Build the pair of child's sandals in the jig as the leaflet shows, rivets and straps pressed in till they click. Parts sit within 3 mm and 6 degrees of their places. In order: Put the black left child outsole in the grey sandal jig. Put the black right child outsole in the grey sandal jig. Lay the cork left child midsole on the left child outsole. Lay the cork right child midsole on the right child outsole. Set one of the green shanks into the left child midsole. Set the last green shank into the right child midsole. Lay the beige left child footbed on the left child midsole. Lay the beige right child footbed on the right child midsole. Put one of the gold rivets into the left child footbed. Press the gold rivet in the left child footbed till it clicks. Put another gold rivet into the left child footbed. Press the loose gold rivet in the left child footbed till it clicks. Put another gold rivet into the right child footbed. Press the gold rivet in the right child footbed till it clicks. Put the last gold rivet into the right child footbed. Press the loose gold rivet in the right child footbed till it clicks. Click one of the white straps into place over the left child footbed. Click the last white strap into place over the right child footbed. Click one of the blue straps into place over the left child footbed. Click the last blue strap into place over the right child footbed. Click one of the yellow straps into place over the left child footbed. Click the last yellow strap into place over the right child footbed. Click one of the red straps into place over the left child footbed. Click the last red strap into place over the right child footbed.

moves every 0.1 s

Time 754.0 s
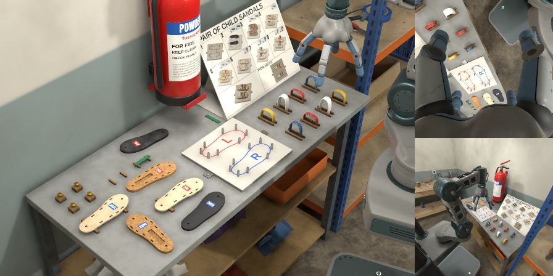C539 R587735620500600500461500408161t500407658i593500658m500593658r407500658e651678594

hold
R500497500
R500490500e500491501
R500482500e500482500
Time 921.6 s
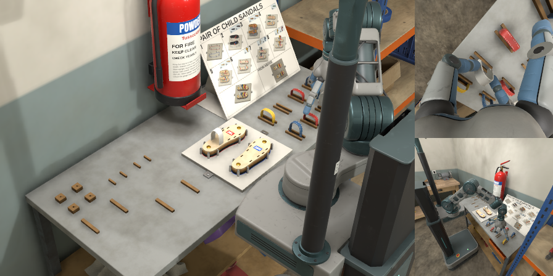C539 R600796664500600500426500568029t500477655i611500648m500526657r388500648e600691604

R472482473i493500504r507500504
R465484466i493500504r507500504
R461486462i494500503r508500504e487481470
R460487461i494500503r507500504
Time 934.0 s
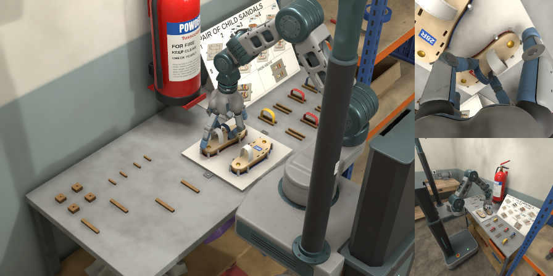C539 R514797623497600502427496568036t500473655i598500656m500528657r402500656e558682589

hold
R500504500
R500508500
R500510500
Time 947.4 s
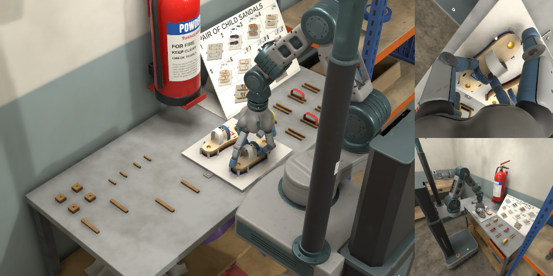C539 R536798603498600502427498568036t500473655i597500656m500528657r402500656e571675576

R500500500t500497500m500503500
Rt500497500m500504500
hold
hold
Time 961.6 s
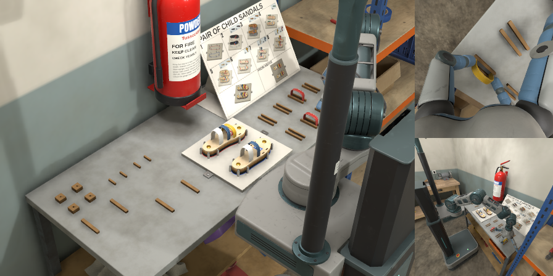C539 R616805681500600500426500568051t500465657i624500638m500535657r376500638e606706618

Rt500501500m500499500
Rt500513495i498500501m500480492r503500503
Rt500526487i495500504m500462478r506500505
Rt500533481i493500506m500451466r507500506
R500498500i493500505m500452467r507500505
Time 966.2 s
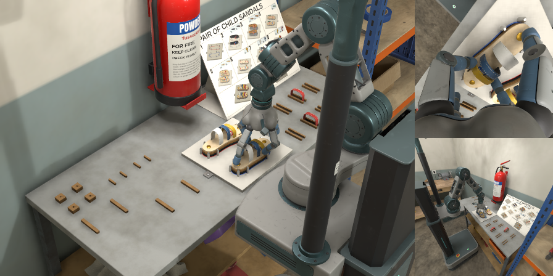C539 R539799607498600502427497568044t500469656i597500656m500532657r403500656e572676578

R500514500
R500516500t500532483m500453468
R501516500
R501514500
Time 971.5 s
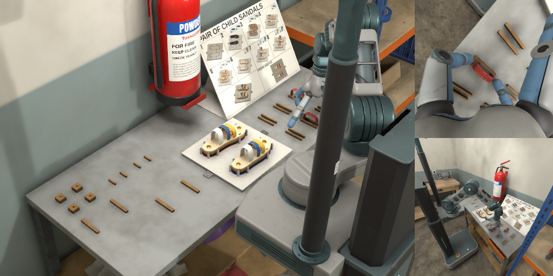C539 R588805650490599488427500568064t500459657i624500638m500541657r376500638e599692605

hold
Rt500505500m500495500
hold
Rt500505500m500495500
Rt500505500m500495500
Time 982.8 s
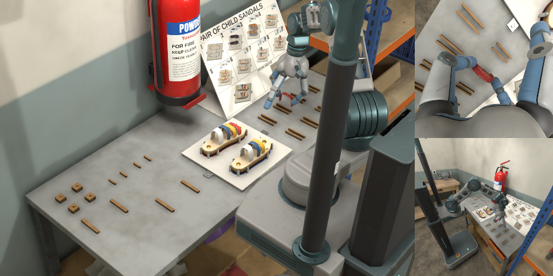C539 R567791660490599490428500569047t500468658i609500650m500534658r392500650e588689607

R474494448i498500501
R474496449e494482469
R473498449e494487470
R473500448
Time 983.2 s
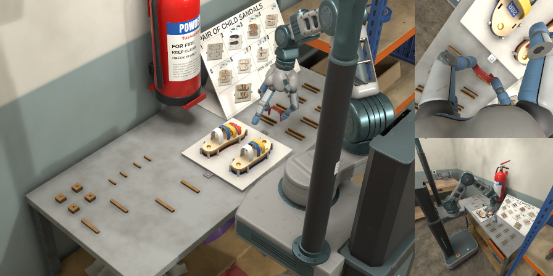C539 R556790638490599490428500569047t500468658i607500650m500534658r393500651e585680593

R473502449499499501500
R474504451
R477506454
R483509467
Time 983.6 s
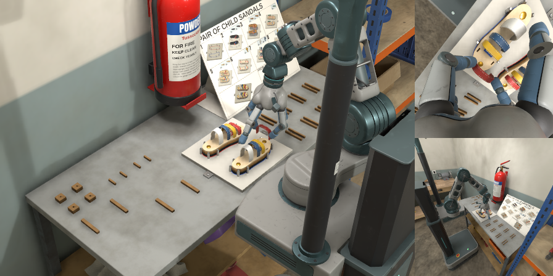C539 R544792614490599490427500569047t500468658i607500650m500534658r393500651e581676582

R490510482
R496507493
R499503498499500500500
hold
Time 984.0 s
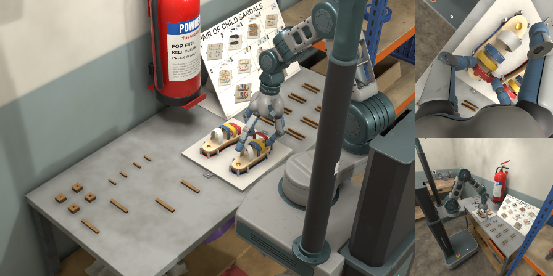C539 R542794611490599489427500569047t500468658i607500650m500534658r393500651e579676582

hold
R501504499501500501500
R502508498503501502500
R502510499
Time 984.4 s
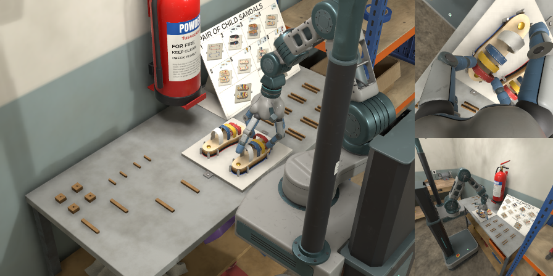C539 R543797611488599491428497569047t500468658i607500650m500534658r393500651e579676582

R501509500501500501500
hold
hold
R500500500
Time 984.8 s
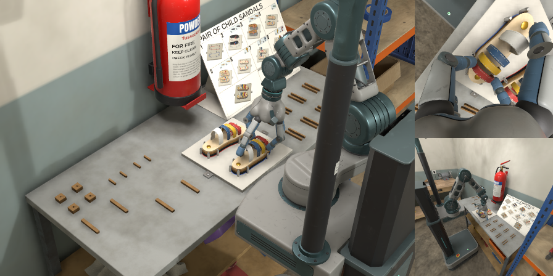C539 R543798611488599492428497569047t500468658i607500650m500534658r393500651e579677583

hold
Rt500509497i501500500m500486495r499500499
Rt500519492i502500499m500471487
R500501500t500530484i500500501m500455473r501500500
Rt500535480i495500503m500449465r505500503
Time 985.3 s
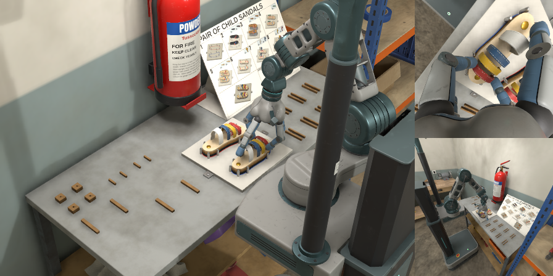C539 R543799611488599492428497569044t500470657i608500650m500533657r393500650e578677583

R499502500r506500504
R499506500t500533482i497500502r506500503
R500510500i495500503r506500503
R500513500e496507504
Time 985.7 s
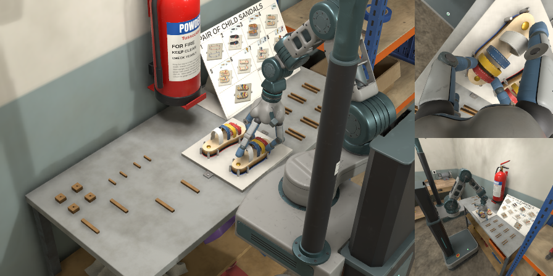C539 R542800611487599491428496569044t500470656i608500651m500533657r400500654e578677584

R499517500t500534481i495500503m500450466r503500502e494511505
R500517500e493510507
R500515500
R500509501
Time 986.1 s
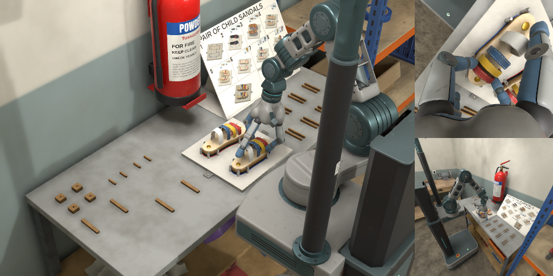C539 R542800611487599491428497569044t500471656i608500650m500533657r402500656e578678584

R500502501
R500498501
R500495501
R500495500
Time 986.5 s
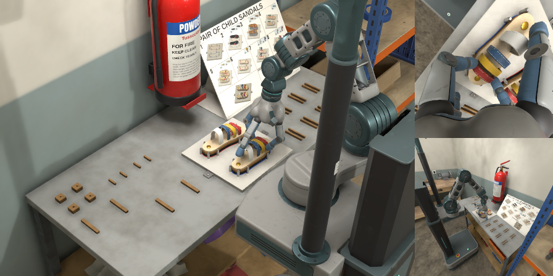C539 R542799611487599491428497569043t500471656i608500651m500533657r402500656e579678583

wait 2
R500499501
hold
R500501501
R500503501t500526487i497500502m500460477
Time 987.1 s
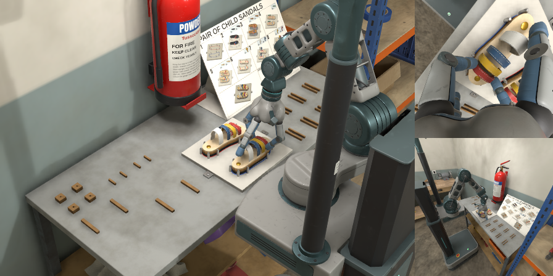C539 R542798611488599491428497569043t500471656i608500651m500533657r402500656e579677583

Rt500509497i499500501m500485495
R500501502t500499500i499500500m500501500
Rt500497500i499500500m500503500
R500501501t500496500m500505500
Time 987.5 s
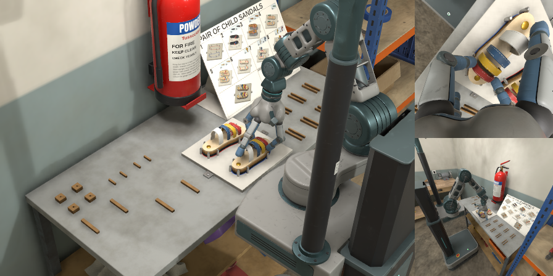C539 R542799611487599491428497569049t500467657i609500650m500535658r402500656e578678583

Rt500494500i506500496m500505499r487500493
Rt500494501i509500493m500503500r485500491
Ri514500490r485500491
R500498499r490500492
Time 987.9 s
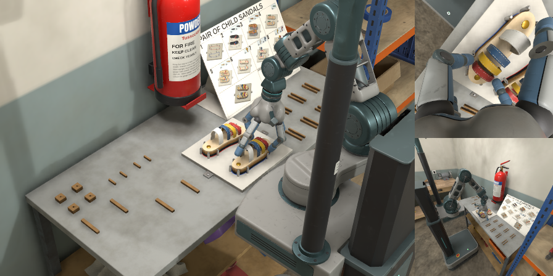C539 R543799612488599492428497569059t500461657i617500644m500539657r389500649e578678583

R500488499i507500494r490500492
R500476499t500494500m500506500
R499470497t500482500m500518500r494500495
R497469492500500499500t500472500i501500499m500529500r495500496
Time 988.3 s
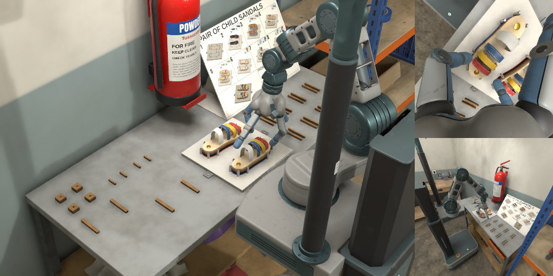C539 R542791611487599492428496569072t500454658i623500639m500545658r379500641e582674578

R494470482502500496500t500465500m500536500
R491470473504500494500t500463500m500539500
R488471467504499494500t500476500m500529499
R488472467503499494500t500487499
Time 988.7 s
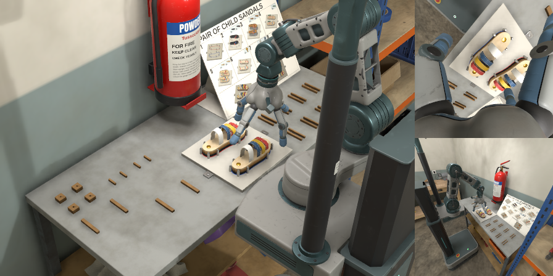C539 R540779602493600496428498569150t500414659i624500638m500583659r377500639e586668566

R490477472503500495500t500496499
R493483479502500496500
R496491489
hold
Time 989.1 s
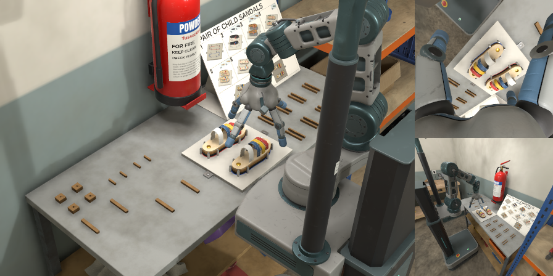C539 R536770592500600500427500569161t500407657i624500638m500594657r376500639e589666561

hold
hold
hold
hold
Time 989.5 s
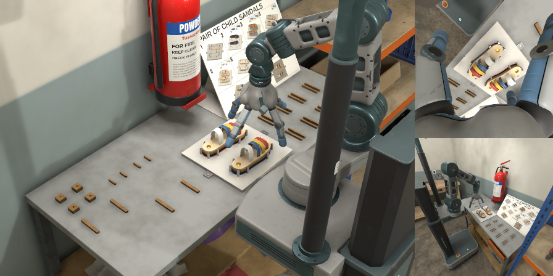C539 R536770592500600500427500569161t500407657i624500638m500594657r376500639e589666561

hold
hold
hold
hold
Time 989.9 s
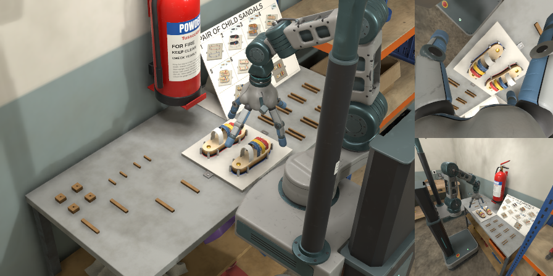C539 R536770592500600500427500569161t500407657i624500638m500594657r376500639e589666561

hold
hold
hold
hold
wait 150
done
